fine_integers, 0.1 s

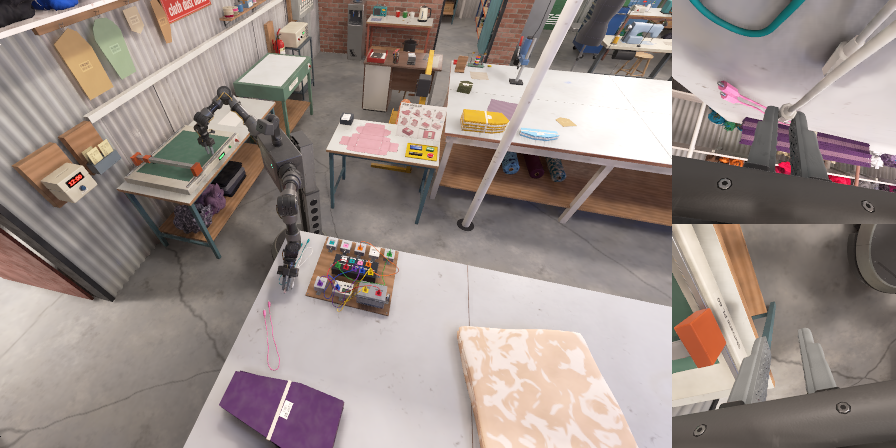R 438 -500 1081, 1 1 -100, -71 71 0, 27. L 369 765 929, 52 61 -60, -77 64 -1, 12. Base. Camera 502 1616 2391, -31 -58 -75, -88 48 -1
43778,-50011,108138,-11950,28965,46,2672,36916,76461,92877,-9589,20394,4741,1221,0,0,0

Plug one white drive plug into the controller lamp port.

43737,-50095,108128,-11948,28955,57,2672,36105,76405,98352,-12022,20461,5225,0,-5,-1,-1
